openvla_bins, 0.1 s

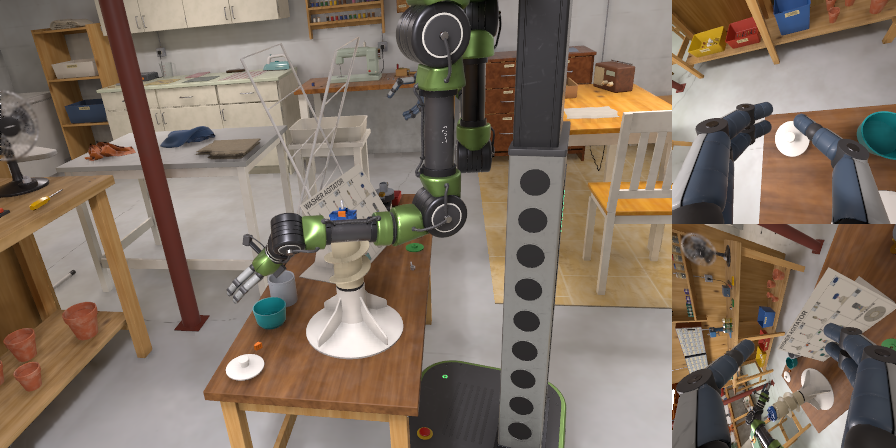R 209 -401 1722, -77 57 30, 63 58 51, 78, tips 0 -42 145, 12 51 147, -12 54 147. L -235 166 1259, -67 68 29, 28 -12 95, 23, tips 0 19 145, 12 -20 146, -12 -21 147. Base. Camera 852, -10 -91 -41

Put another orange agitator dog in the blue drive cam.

128 128 128 128 128 128 159 128 128 128 128 128 128 128 128 128 131 139 138 130 141 134 47 128 128 128 128 128 128 128 128 128 128 128 128
